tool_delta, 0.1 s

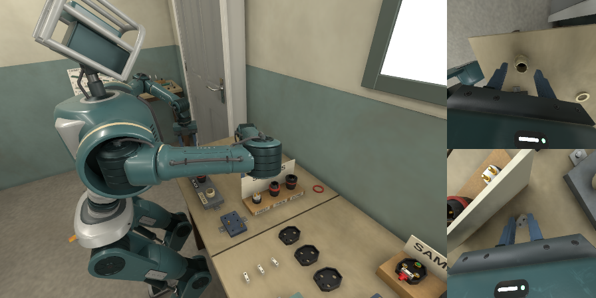R 54 565 641, -1 97 -26, -100 0 4, 25. L -216 537 926, 0 100 0, 99 0 12, 56. Base. Camera 598, -4 53 85, 100 8 0

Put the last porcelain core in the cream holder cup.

R502501490502500494494 B500500500
